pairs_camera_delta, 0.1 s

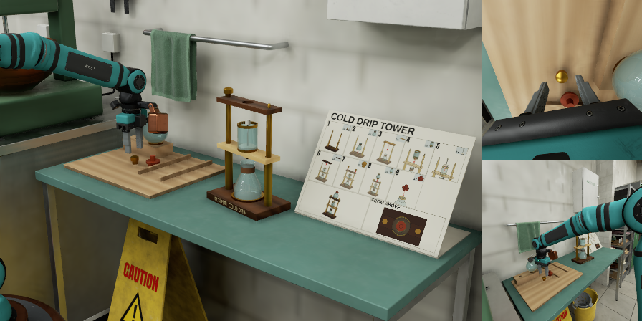R -354 -44 2114, 1 95 31, 46 -28 85, 53. Camera 1466, 0 -95 -31

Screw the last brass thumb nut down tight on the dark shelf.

position x=+0 y=+13 z=+4 rotation rx=+0.2 ry=-0.1 rz=+0.2
